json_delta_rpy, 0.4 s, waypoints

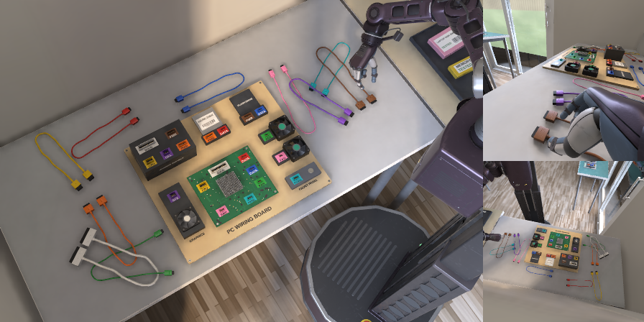R 380 -255 50, -56 18 -81, 30 95 0, 19, tips 13 17 104, 13 61 105, 5 37 62, -8 34 56, -18 33 50. Base. Camera 138 743 1583, 22 -33 -92, -78 -62 3

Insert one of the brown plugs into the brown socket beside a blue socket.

{"arm": {"position": {"x": -27.6, "y": 8.3, "z": -31.4}, "rotation": {"roll": 0.8, "pitch": -0.1, "yaw": 0.5}, "grip": 0.23, "thumb": {"thumb_x": 0.1, "thumb_y": 0.1, "thumb_z": 0.0}, "index": {"index_x": 0.0, "index_y": 0.1, "index_z": 0.0}, "middle": {"middle_x": 0.0, "middle_y": 0.1, "middle_z": 0.7}, "ring": {"ring_x": -0.1, "ring_y": 0.3, "ring_z": 0.3}, "little": {"little_x": 0.4, "little_y": 0.7, "little_z": -0.3}}, "base": {"forward": -0.1, "left": 0.2, "turn_left": 0.0}}
